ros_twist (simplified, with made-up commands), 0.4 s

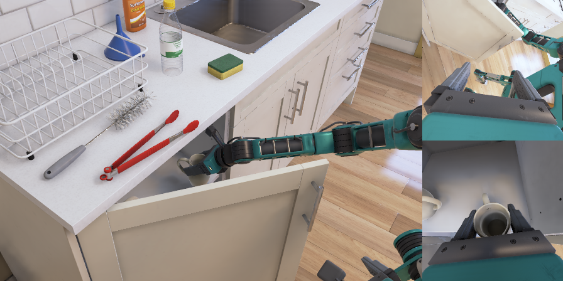R 517 -576 641, 61 -47 -63, -61 -79 0, 65. L 358 57 974, -10 -75 -66, -87 -26 42, 94. Camera 615 339 1539, -12 -75 -65, -99 14 2

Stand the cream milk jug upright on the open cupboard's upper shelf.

right_twist: {linear: {x: 0.093, y: -0.091, z: -0.069}, angular: {x: 0.00, y: 0.00, z: -0.04}}
right_gripper: {position: 0.048}
left_twist: {linear: {x: 0.000, y: 0.000, z: 0.000}, angular: {x: 0.00, y: 0.00, z: 0.00}}
left_gripper: {position: 0.094}
